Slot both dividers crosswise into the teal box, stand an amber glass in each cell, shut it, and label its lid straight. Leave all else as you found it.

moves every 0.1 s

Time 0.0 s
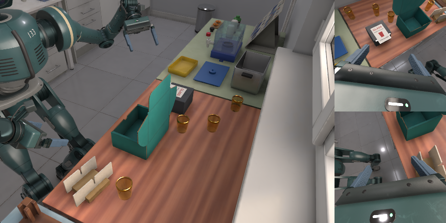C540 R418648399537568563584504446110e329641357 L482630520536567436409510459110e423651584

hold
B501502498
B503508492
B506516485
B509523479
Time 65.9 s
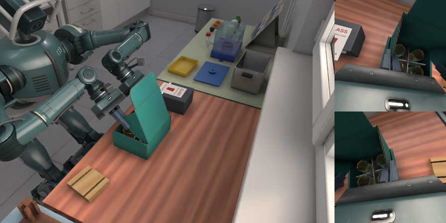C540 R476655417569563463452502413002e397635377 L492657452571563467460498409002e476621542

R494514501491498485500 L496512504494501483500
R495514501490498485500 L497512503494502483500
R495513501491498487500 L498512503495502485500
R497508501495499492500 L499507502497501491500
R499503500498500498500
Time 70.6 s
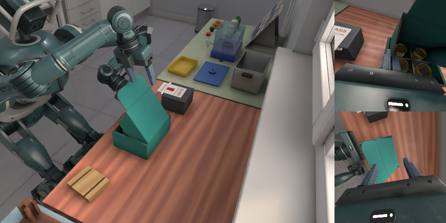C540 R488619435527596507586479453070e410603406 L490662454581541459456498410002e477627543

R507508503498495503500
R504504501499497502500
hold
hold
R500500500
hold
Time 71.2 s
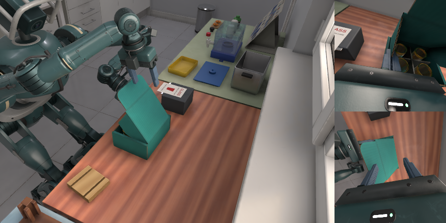C540 R489621435524597507588481456070e413603411 L490662454581541459456498410002e477627543

hold
R495507504
R489513507500501500500
R487515507
R487515507
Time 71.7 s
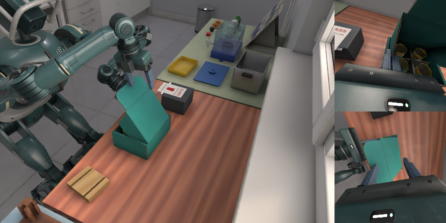C540 R485626438525597506587481456070e411605405 L490662454581541459456498410002e477627543

R489518507
R491520506
R494521504
R497522502
R500522500
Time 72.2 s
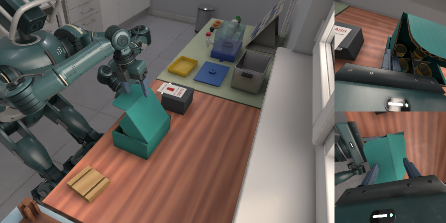C540 R481636440525597506587481456070e410611398 L490662454582541459456499410002e477627543

R503522499
R506520498
R507519497
R507518497
R506516497
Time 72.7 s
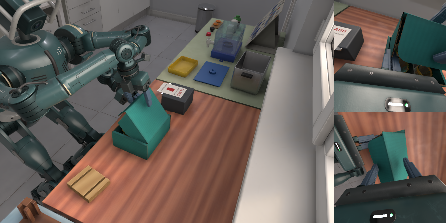C540 R484645438524597507588481456070e411616396 L490662454582541459456499410002e477627543

R505510498
hold
hold
R501502499500500500473
hold
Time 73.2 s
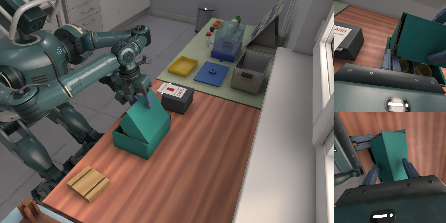C540 R485647438524597507588482456061e411617396 L490662454582542460456499410002e477627543

hold
hold
L500500499500500499500
R499500501500500500497
hold
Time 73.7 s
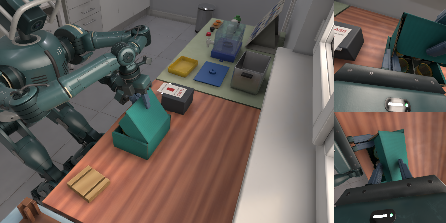C540 R485647437525597506587480455043e411617396 L490662453582541460456499410002e477627543

R499501502 L501500500
hold
hold
L501500500501500499512
hold
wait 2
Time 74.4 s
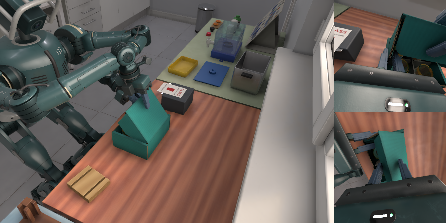C540 R485647438525597506587480455043e411617396 L490662453582540460456500410014e477627543

L495499502
L487498507
L486496514
L494494522
R499502501499500498500 L503493526e497495530
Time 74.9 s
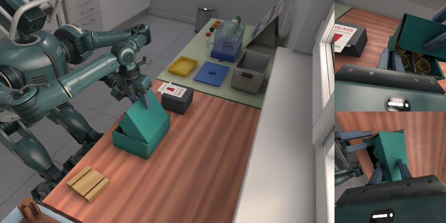C540 R485647438525597507587480456043e411617396 L486660459582540459456500410015e476626547

R496506501496500494500 L510492528502500499500e495493536
R494511500495500491500 L514493526506502497500
R493514500494501491500 L516495520510504494500
R501500498501501504500 L497501496498498501500
R504495497
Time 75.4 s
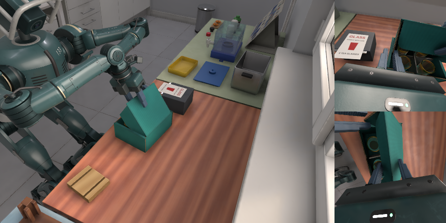C540 R484647440535594502585470457042e409617393 L488658467581541458452505412014e474625558

hold
hold
hold
R496509500497500495500 L505500504503501498500
R493516500494500490500 L509499509506503496500
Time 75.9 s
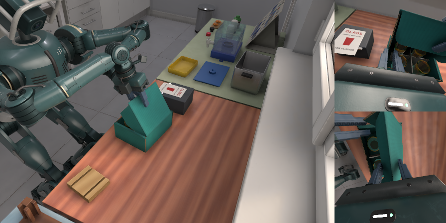C540 R484647440535594503585470457042e409617393 L488659466581541459453504412014e475625556

R492518500493500489500 L511498511507504495500e495495518
R494516500494500490500 L512498510507504495500e494494516
R494517500494501491500 L516499511510504494500
R494519499493501492500 L518500512514504493500
R494520497493501493500 L519500511515505491500
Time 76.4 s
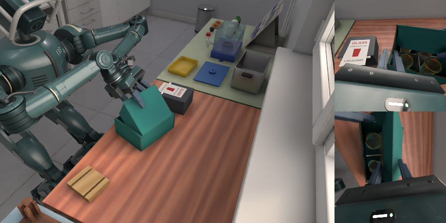C540 R481652441556582493575446462043e404619387 L493658470580541456445523420014e472623565

R494519498494501494500 L519499509515506491500
R496511499497501498500 L517497506514508491500
R497505499500501504504 L515495506513509491500
R497503499502501507500 L516491506512510491500
R497502500503500507505 L517488506511511491500e489494520
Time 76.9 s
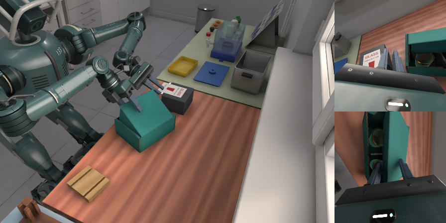C540 R479657441558581490573443463047e404620386 L502656474580538453440552439014e468621573

R497502500503500507500 L518485507510512490500
R498501500503500506503 L519483508509513490500
R498501501503500506500 L519482508509513490500
R498501501502500506500 L519482507509513490526
R496502501501500504500 L519482507509513490500
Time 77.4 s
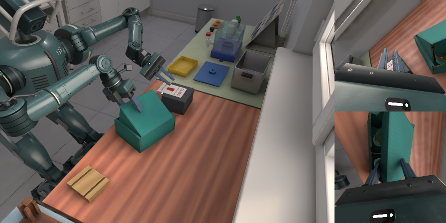C540 R478657442549587495579453460055e405621386 L512647478574533441440572465018e461620585

R495504502500500502515 L519482508509513490500
R494504502 L518483507509513490500
R496504502500500500516 L517485507508512491500
L510490504505507494500
R499501500
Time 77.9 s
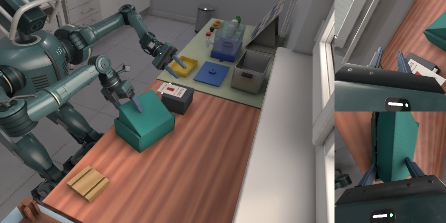C540 R476659443548588495579455460080e404621386 L521639482565531431448584488040e456619589

L500500500
L500500500
hold
hold
R500500500500500500490
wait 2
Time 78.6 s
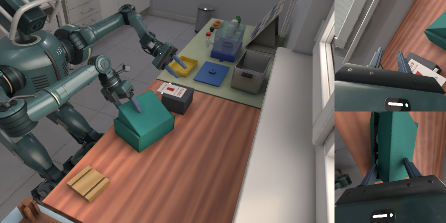C540 R476658443548588495579454460071e404621386 L521639482566531431448585488040e456618589

hold
R499501500500500501500
R499501501500499502500
R498501501501499503500
R498502502502499504500
R498502501502499506500
